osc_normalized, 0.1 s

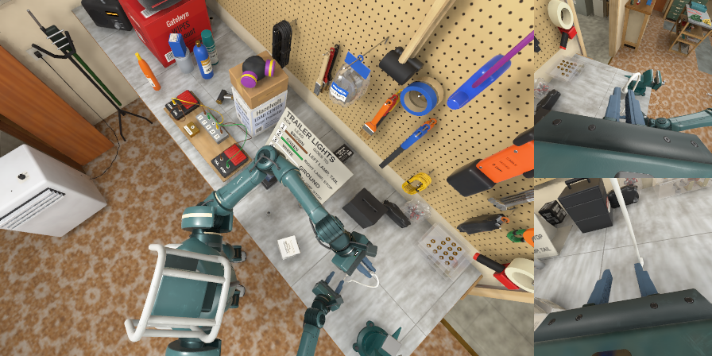R 563 13 93, 56 63 -53, 73 -68 -3, 40. L 568 50 459, 66 -50 -56, -63 -77 -5, 10. Base. Camera 264 58 1274, 0 32 -95, 100 2 0

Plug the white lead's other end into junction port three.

[0.002, 0.010, -0.010, -0.001, 0.000, -0.010, 0.27, -0.006, 0.001, 0.020, -0.019, 0.002, 0.009, 1.00, 0.000, 0.000, 0.000]
